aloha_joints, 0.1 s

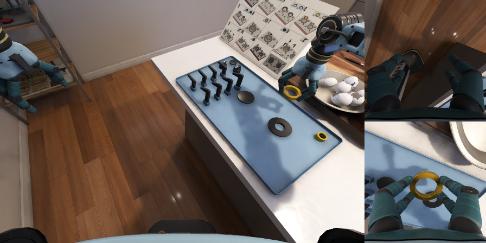R joints 105 51 -117 67 -75 79 -41, 562 -394 90, 1 0 -100, -59 -81 0, 48, tips 19 -30 130, 19 35 131, -19 34 131, -19 -30 131. L joints 88 74 -70 103 -87 106 5, 446 375 199, 2 -1 -100, 91 -41 2, 88, tips 19 52 131, 19 -52 131, -19 -52 131, -19 52 131. Torso joints 749. Base. Head 0 55. Camera 126 0 523, 57 0 -82, 0 -100 0
[1.536, 1.293, -1.230, 1.792, -1.513, 1.852, 0.083, 0.79, 0.019, 0.052, 0.131, 0.019, -0.052, 0.131, -0.019, -0.052, 0.131, -0.019, 0.052, 0.131, 1.834, 0.893, -2.047, 1.177, -1.316, 1.380, -0.714, 0.43, 0.019, -0.030, 0.130, 0.019, 0.035, 0.131, -0.019, 0.034, 0.131, -0.019, -0.030, 0.131, 0.749, 0.000, 0.000, 0.000, 0.001, 0.960]

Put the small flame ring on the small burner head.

[1.536, 1.293, -1.230, 1.793, -1.514, 1.852, 0.083, 0.79, 0.019, 0.052, 0.131, 0.019, -0.052, 0.131, -0.019, -0.052, 0.131, -0.019, 0.053, 0.131, 1.973, 0.998, -2.013, 1.308, -1.340, 1.531, -0.914, 0.30, 0.019, -0.015, 0.126, 0.019, 0.007, 0.124, -0.019, 0.006, 0.123, -0.019, -0.004, 0.122, 0.749, 0.000, 0.000, 0.000, 0.002, 0.960]
